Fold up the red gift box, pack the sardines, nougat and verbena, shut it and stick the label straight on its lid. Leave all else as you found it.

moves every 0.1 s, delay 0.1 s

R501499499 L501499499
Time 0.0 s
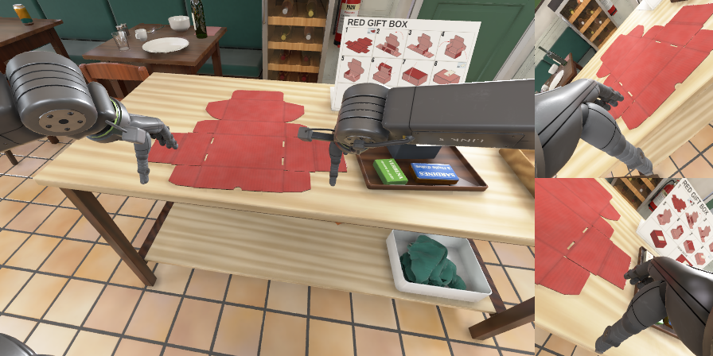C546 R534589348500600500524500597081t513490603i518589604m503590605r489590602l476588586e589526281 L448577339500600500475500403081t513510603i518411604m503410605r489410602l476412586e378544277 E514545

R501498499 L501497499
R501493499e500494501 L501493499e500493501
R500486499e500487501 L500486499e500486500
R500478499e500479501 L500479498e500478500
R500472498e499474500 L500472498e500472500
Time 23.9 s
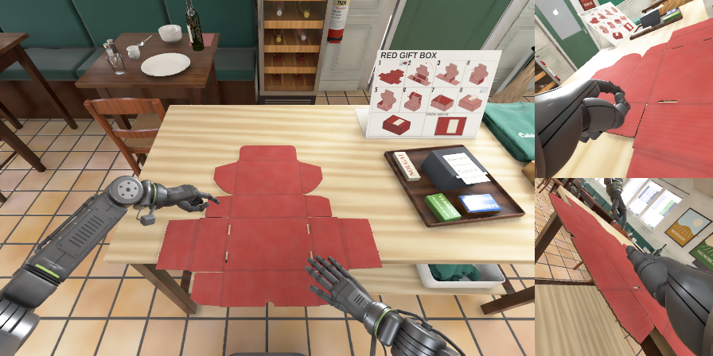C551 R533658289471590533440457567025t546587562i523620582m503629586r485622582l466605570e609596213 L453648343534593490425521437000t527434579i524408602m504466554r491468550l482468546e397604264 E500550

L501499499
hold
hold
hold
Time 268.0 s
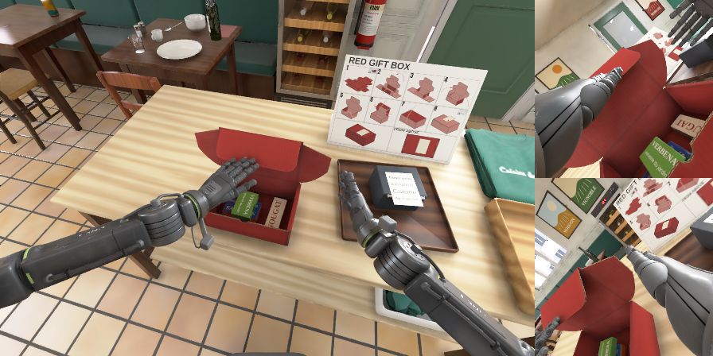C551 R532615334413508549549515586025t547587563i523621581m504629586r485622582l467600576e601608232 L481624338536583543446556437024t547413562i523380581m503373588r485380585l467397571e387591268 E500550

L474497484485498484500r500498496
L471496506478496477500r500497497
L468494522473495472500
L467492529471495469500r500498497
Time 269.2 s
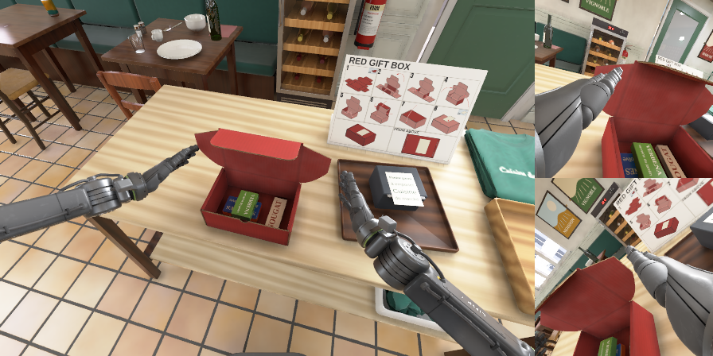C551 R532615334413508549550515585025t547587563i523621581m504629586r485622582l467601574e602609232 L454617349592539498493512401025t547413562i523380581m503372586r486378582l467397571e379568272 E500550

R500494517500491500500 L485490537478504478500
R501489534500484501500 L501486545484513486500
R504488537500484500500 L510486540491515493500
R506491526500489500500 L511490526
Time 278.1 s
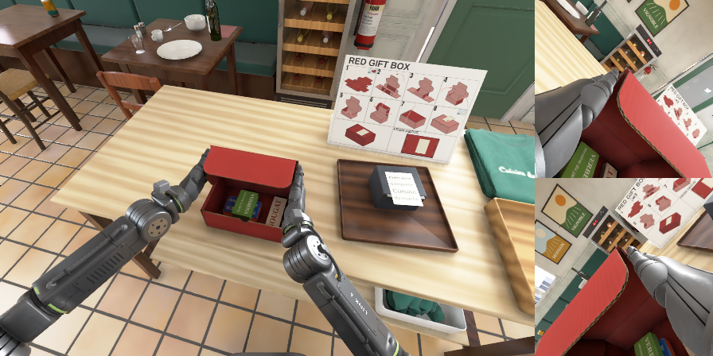C550 R502613343428502570569514571022t545588563i522616586m503628587r486622582l467604571e561627238 L475613350597502523523486404020t542411562i523384586m504373587r486378581l466396570e396607256 E500550

Ri497496504m499496503l499499500 Lt505502501i499506506m499501501r496517514l500502502
Ri497495505m499497502 Li499506505l500502502
Rm499496502r498490510 Li499505505m499502501r496517514
Rm499498500l500499501 Li499502502m499502502r496517514
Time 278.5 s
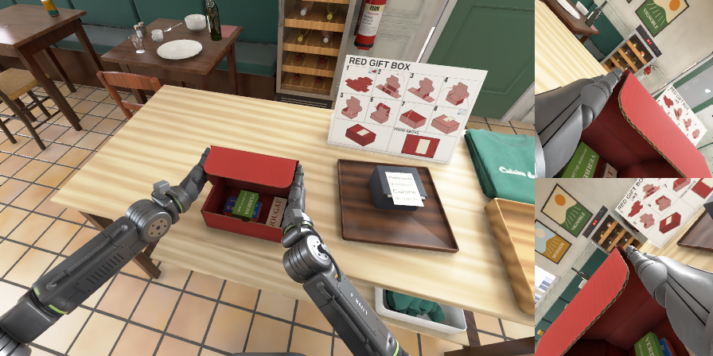C550 R502613342428502570569514571024t546587562i523618585m504629586r486622581l466603571e561627238 L475613350597502523523487404023t547413563i523384586m504371586r486378581l466397571e396607255 E500550

R492502498i497494505l500501500 L511501493t502501500i499501501m499501501r496517514l501502502
R491504492500494503500i497495505m499499499r497489511 L510503486i499501501m499502502r495518515
R490507486i497495505m499500500l500500501 L508506480498504497500t501500500i499501501m499501500
R490509481501494502500t501499501i497496504l500499501e505500488 L507508475499504497500i499501502m498502501l500502502
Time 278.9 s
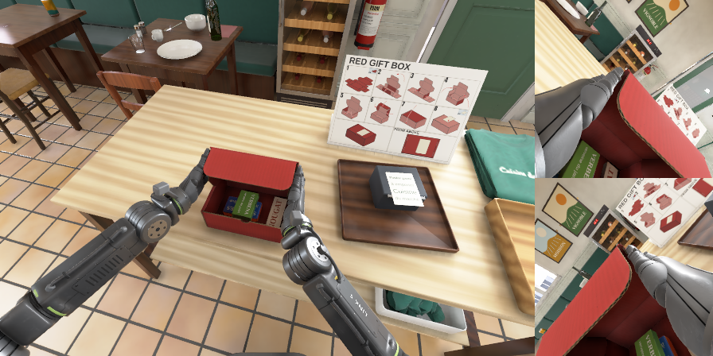C551 R501614341427502569568514572023t546588562i523619583m503628585r486624580l466604571e561627237 L475614348597502523523487404024t548413563i523383585m504371586r486378581l467398572e396607255 E500550

R489511479501493501500m499502497e506499486 L506510474500505497500i499501501m498502500r495517515l500502502
R490512480501492500500m499498502r497488512 L506512476501507499500i499500500m497503501
R491514481501490498500m499497504l500499500 L505514477501509500500t499500500i499501501m497501499l500499499
R491515482501489496500r499489511l500499500 L504515478502511502500i498502502m498502499
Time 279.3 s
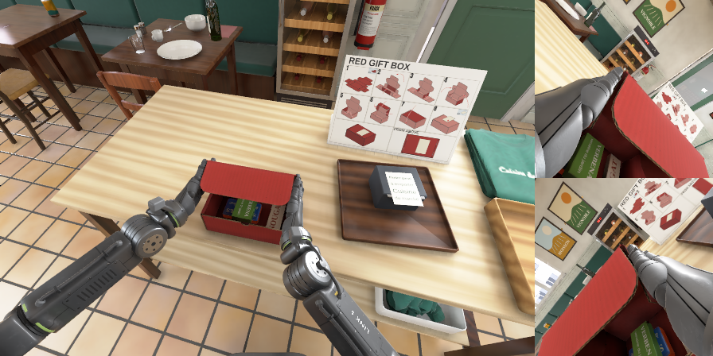C550 R500618334425502566566511575025t546589560i524621580m505631581r483620583l467601574e562627230 L473617341598502521521490403025t548413562i524380582m504372585r483379583l467400574e392605250 E500550

R492513484501489496500t502498503i495494507m498495506r500490509l500502497 L504513480502511502500t499500500m498501500
R492509488500491497500m497495507r501492507 L505509486501509502500t499500501i497503503m498502501r498512509l500498499
Rt503497504i494493508m497494508r501494505 L506505490500507501500t499500502i496506506
Rt504496504m497493509r501496503 Li496506506m497503504r503504503
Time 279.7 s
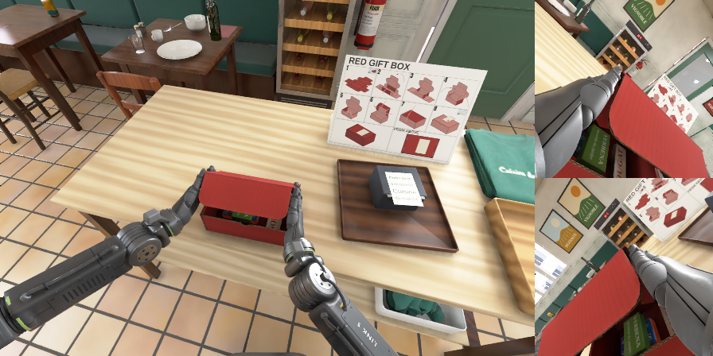C550 R499621330421504562562507578025t544590560i524623578m505632580r482615588l467601574e565627227 L472621337599504515516493401026t547412561i524378579m505369581r479390593l467397572e387599253 E500550

Rt503495506r502498501 L508501495i496506506m497504505r505501501l500500499
Rt504495506m497492510 Lt500502502i496506506m497504506r506500500l499499498
Rt505495505i494492509m497491510l500499501 Lt501502503i496506506r506497498
R492501500t506495506i494491509r503498502l500502498 Lt500502503i495507506m497505507r506496497l499499498
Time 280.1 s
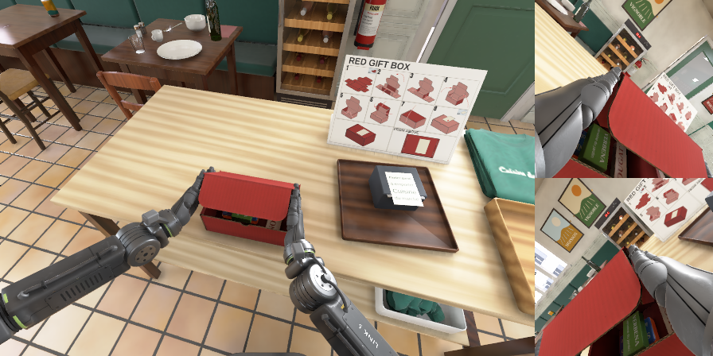C550 R499621330421504561561507579026t544589560i524623579m504632581r482615588l467602574e565626227 L472621337599504514515493401026t546412561i524378579m504369581r480390592l467397573e386597254 E500550

Rm497490511r503499501 Lr503496497
R492500500t505494506i493491509r504500500 L509500496498504500500i495506504r504496497
R494496502493494500500t505493507i493490510m499491510r504501500l500500499 L509497497494504504500i496504503m497506508r504496497
R496492503486492499500t507494506m500490511r505502499l500500499 L508493498488505508500t500502504i496501500m497507509r505495496l500499498
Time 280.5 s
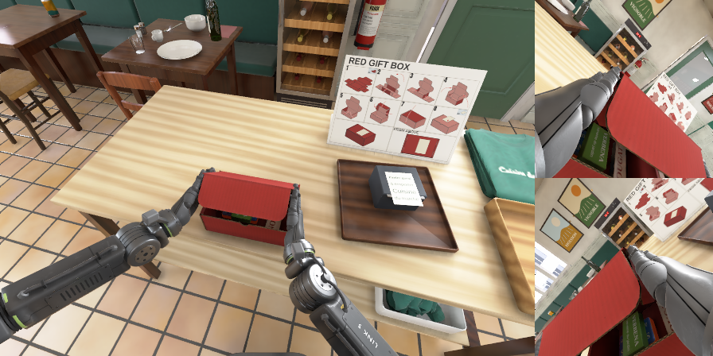C550 R499621330421505561562508578025t544588561i523621580m502630584r485615588l467603572e566626228 L472621337599505514514492401026t546411560i523380580m504367580r483385588l466398573e386597254 E500550

R497489503480490497500t507494506i493490510r504502498 L508489498483505511500i496503503m496508510r505495495
R497488502478489495500i493490509r502502498l499501499e541485556 L509488498481506513500i496504504r505496496
R497491501479488493500t507494505m500491509r501503497e536483555 L508490497484508514500t501504506m496509511r504497497
R497493499482486491500t507494504i493490509m500491508r498504496 L507493496488510515500t501505507i495504506m495510512r503498498
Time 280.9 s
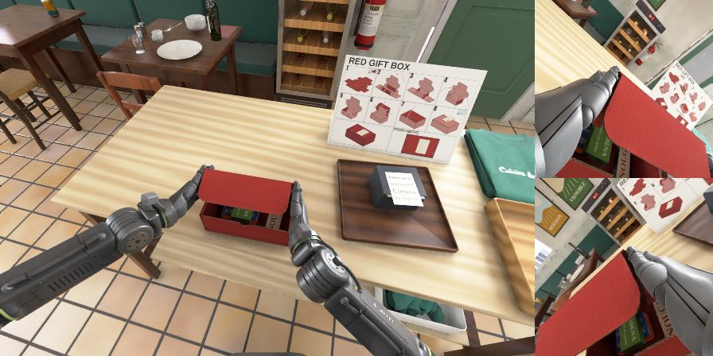C550 R501618331419517556558521578024t545588562i523621581m502628587r488618586l467603571e575624237 L472618338598518510514479403025t545410559i524379579m504367579r487379583l467399574e384595255 E500550

R497498497487483488500t508494504m501491508r497503496 L505498495493514516500m496511513r501499498e491470525
R498501496491480485500m501493507 L504502493498517516500t504506508i494505506m498512513r497500499e493471524
R498504494495478484500t507493506m501494505 L503504493502519517500t505506507i494506506m500512513
R498505494496478483500t508492507i495489511m502495504 L503506492504520517500t506506508i494505505r497500500
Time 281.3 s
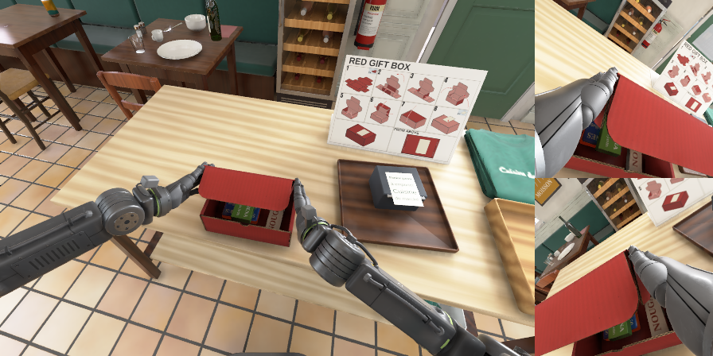C550 R502617330416534542551525582022t544589561i521621580m502626589r485621582l466603572e585619249 L470617337594534499508475403023t542410559i523378579m499370585r487379581l467398574e381586260 E500550

R498506494497477484500m502495504 L504507492504521517500i495504505
R498507494498477484500m503497503 L503508492505522516500t508508508m502512511
R498509493500476485500t511491508m504498503r500500501 L503510492507523514500t509509510m503512511
R498511492503476486500t513490508m505498502 L502511491509524511500t511510509i498505506m504510510
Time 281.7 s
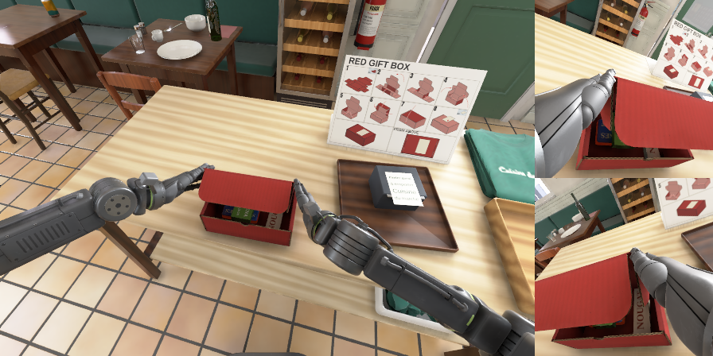C550 R505619328417549527540518590021t540589561i517621581m501625589r485621581l466603572e594611256 L467619336586550487495482402020t538409560i519379581m496373588r485378581l467398574e379580264 E500550

R498513490506475487500t513490507i502489510m505499502 L501513491511525509500t514511508m506508507
R501515489508475488500t510491505m507498502 L499514491512525508500t513510507i500503503m507506506
R503515488510474490500t503500498i504489511m511497504r501500500 L497514491513524506500t515509504i500504504m508506505
R505515488511475491500t496506495i501490509m514496505 L496514491514524505500t508503500m513506507r502500500
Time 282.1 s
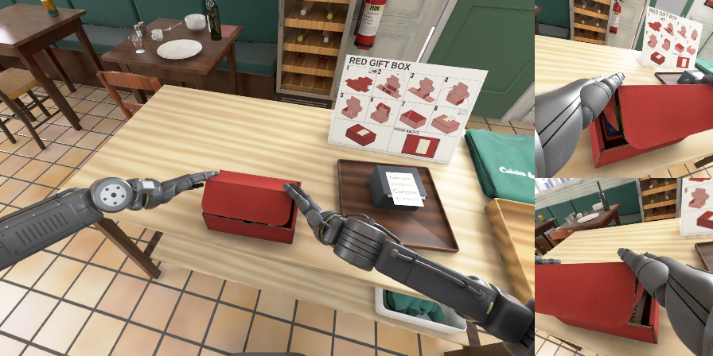C551 R506623325422560513522508597032t553579569i520618584m492629584r483621582l466603572e600605259 L464623334576560476475493403028t548418569i518383585m491374587r483378580l467398573e380581264 E500550

R504515488512476492500t498506494i501491508m516496506 L495514492515524503500t499496496i501502502m516506507r503500501
R503516489513476492500t494506496i500492507m518496506 L496515492515524502500t497494495i502502501m519505507r503500501
R502518490514476493500i499493506m521495507r503500500 L497517493515523500500t494494496i502501501m521506507r503500501l500498498
R501519491514475494500t496502499m523494508r503500500 L499519493516523499500t496496496i502500500m523506507r503502503
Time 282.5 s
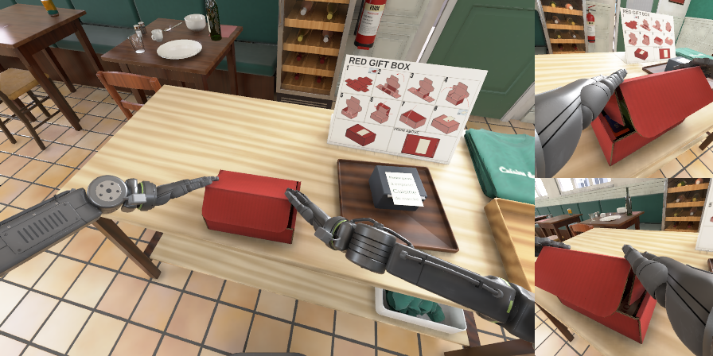C551 R510628322426567506503494600026t550586563i523618584m490630582r482621582l466603572e606599258 L460628333569567472457506410026t550416566i521382584m488373585r480376579l467398573e381584263 E500550

R500521491515475495500i499493507m525494508 L500521493516524498500i502501501m526506508r503502503
R498521491514476496500i498493507m527493509 L501521493516524498500i502501501m528507508l500499498
R496516492511479497500m530492510r502501499 L503516494512521498500i501501501m532507509
Ri499493507m533491511 Lm535508510
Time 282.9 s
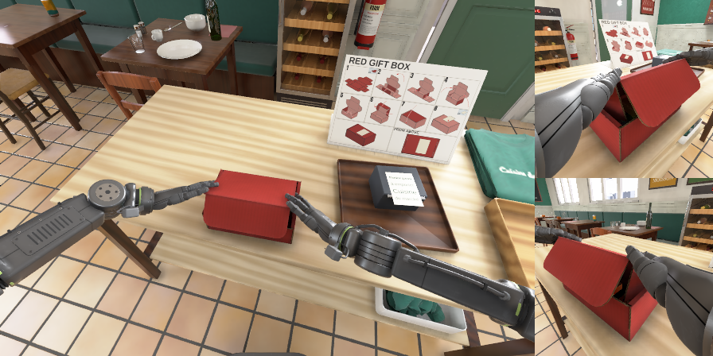C551 R513635320430571504483478596026t547587562i522620582m485630580r479620583l466603572e609596256 L457635332565571472442522421024t546413563i523380582m484372582r476377579l467397572e385592262 E500550

Rm536491511 L508504494i500501501m538509510l499499499
Rm539490512 Lm540510510l499499499
Rm541489512 Li499501501m540510511
Rm541488513 Ll500499498
R493500495 L506500496
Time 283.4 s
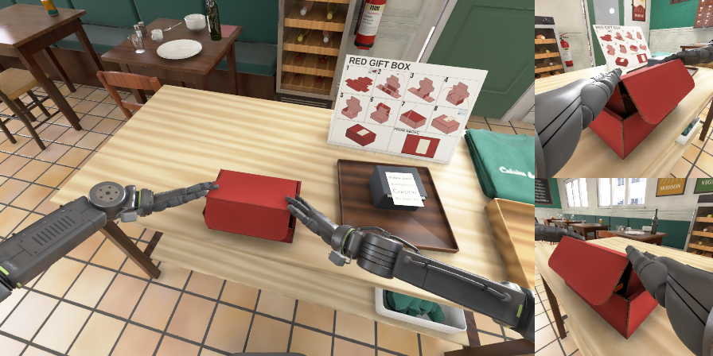C551 R513636320430571505481475595025t547587562i522620582m484630580r479619584l466603572e610596255 L456636332565571472441524423025t546413563i524380582m484371581r476377579l466396571e386593262 E500550

R503498497500490500500i500494507m540486514 L498498500501509501500m540511512
R512496499500489500500i500494506m540487513 L491495504501508501500i498501501m540513513l500499499
R520494501i499494506m539486513 L485493507500506501500l500499499
R526490502499491501500i497496503m535487511 L480489509500505500500i499500500
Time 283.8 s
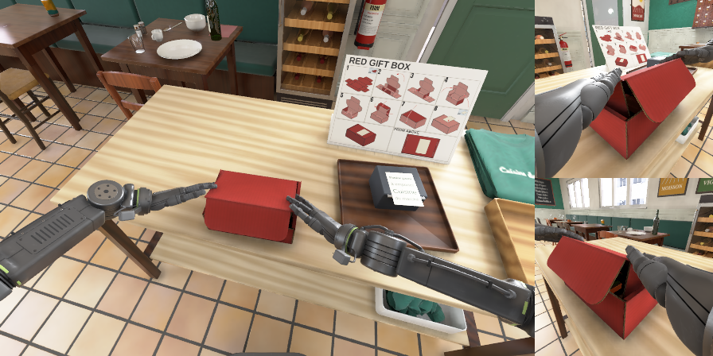C551 R516636320430571503479475595023t547587562i525618585m489628585r481619584l466603572e611593256 L455636333565571472440524424023t546413563i523380582m490374587r480378581l467397572e386593262 E500550

R530483502499494502500i497498502r503501499 L476482512499503498500i500499499m525510505r503500500l500499498e499491511
R535474503500496504500i496498502m523488505 L471474516499501496500m517506501
R540466505501500506500i497502498m508498500 L465465520499498495500i499500500m503495495
R537466505501502506500i498505495m494507495 L467465519499497495500m489489493l500499499
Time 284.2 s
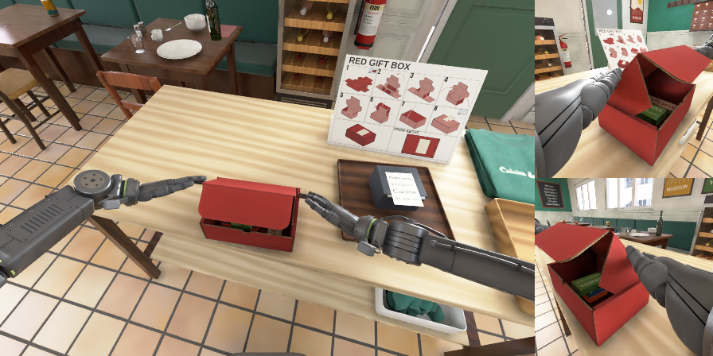C551 R525631322428569499475475594016t547587562i526614588m518617596r485621582l466603572e617581257 L447631337566569470439525425018t546413563i525380581m520386597r485378582l467397572e385590264 E500550

R525476502i498505495m490511492 L478475512m485488492l500499499
Ri498503497m489509493 L489487506500499498500m488491493
Ri497501498m493507493 Li499500500m492495495l499499498
Ri498501499m494504496
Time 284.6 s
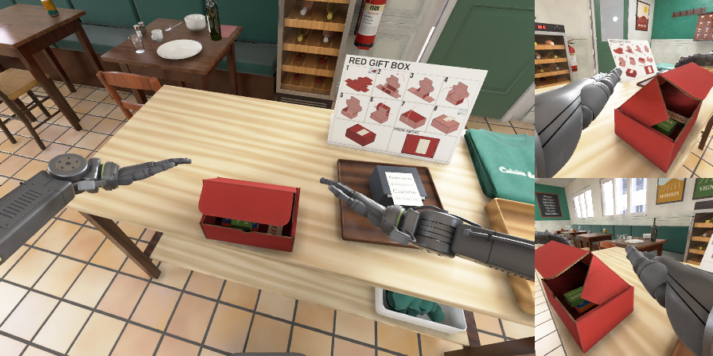C551 R534622323425566501478473594023t547587562i525620582m510624590r485621582l466603572e622570254 L439622342569566471442527423023t546413563i523380581m508374589r485378581l467396571e384587266 E500550

Rm496503497
Rm497501499 Lm499499499l500499499
Ll500499499
R500499498 L500499498
R499499497 L500499497l500499498
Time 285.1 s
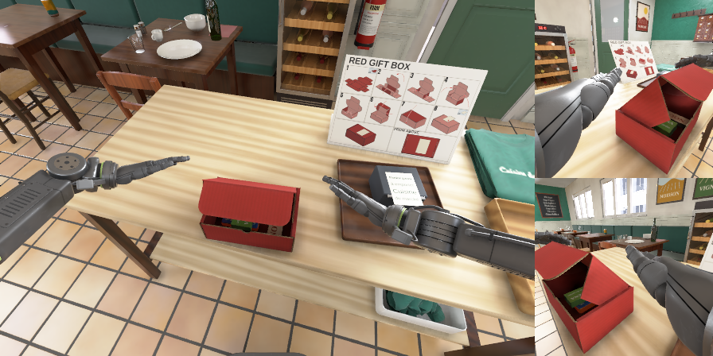C551 R535622323425566501478473594025t547587562i523621581m504629586r485621582l466603572e622570254 L439622342570566471443527423025t546413563i522380581m504371586r485378581l466396571e384587266 E500550

hold
hold
Ll500499499
Ll500499499
hold
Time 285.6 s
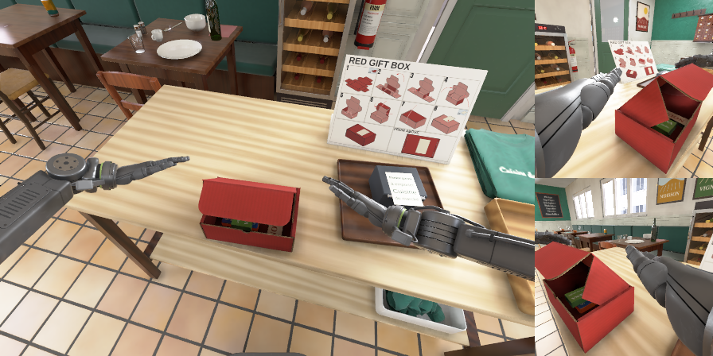C551 R534622323425566501478473594025t547587562i523621581m504629586r485621582l466603572e622570254 L439622342570566471443527423025t546413563i522380581m504371586r485378581l467396571e384587266 E500550

Ll500499498
Lt508505503i499503504m500502502
Lt519525516i498511512m500509508r501504505l500500499
Lt514550531i497519517m500523516r502511510l502503504
Lt488572538i496525518m500529516r504525518l505508508
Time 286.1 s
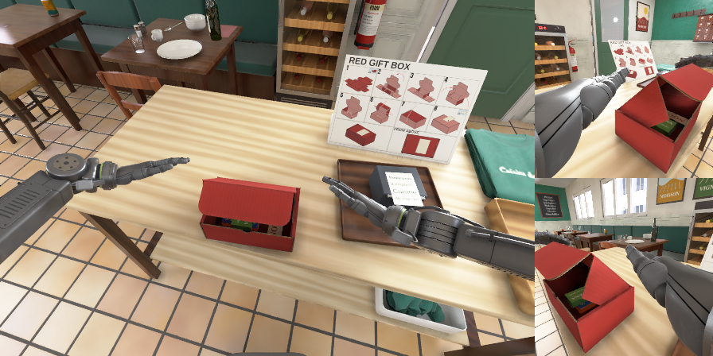C551 R534622323425566501478473594025t547587562i523621581m504629586r485621582l466603572e622570254 L439622342570566471443527423031t559424570i521385588m504376591r486380584l467397573e384587266 E500550

Lt455576529m500527512r503526515l507509509
Lt453555513i498514507m500517505r502515508l507511509
Lt470530501m500510502r501511504
Lt489513497l503506504
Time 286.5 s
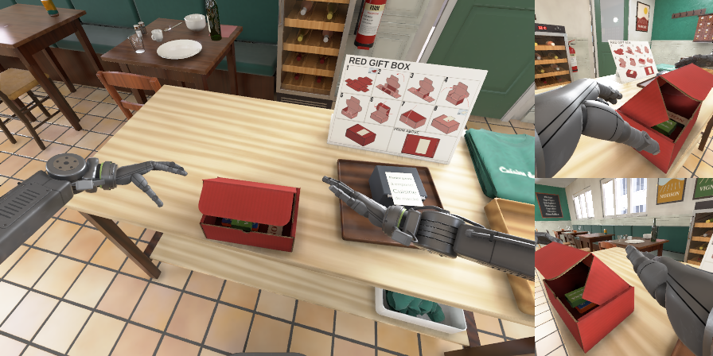C551 R534622323425566501478473594025t547587562i523621581m504629586r485621582l466603572e622570254 L439622342570566471443527423081t522503605i518408603m504407605r489405600l475408583e384587266 E500550

R502499499501500500500 L501498499500499501500t494499500i500503501m500505500r500507502l501504503
R514493502508495495500 L508486499503495510500t495490501i500508502m500509500r500509501l501506504
R529485505517489489500 L517472498507490521500t496485501i500512501m500512500r500513500l501509505
R542479507524484484500 L524460497510486529500t498488500i500513500m500512500r500512500
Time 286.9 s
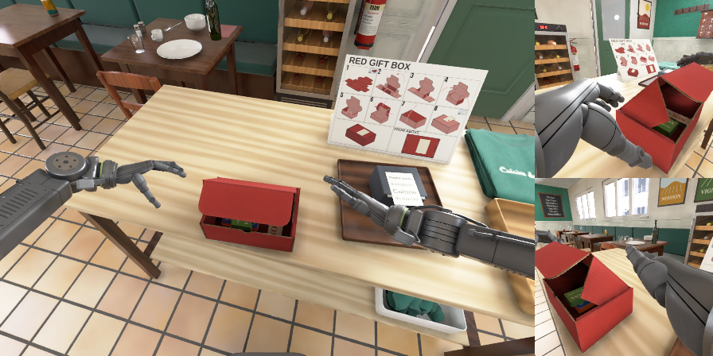C551 R536621323426567502475470592025t547587562i523621581m504629586r485621582l466603572e623569254 L440620342567570474443525421076t514503605i518415605m504415605r489415602l476415587e383586265 E500550

R548477506527481481500 L528454496513484532500t499491500i500510500m500512500r500511500l501509504
R548478505527481481500 L531454495514483531500t500491500i500510500m500512500r500512500l500511502
R546480505525482481500 L533456495514483528500t500490500i500511500m500512500r500512500l500511501
R539483505521484484500 L538464493514482521500t501493500i500504500m500501500r500505500l500505500
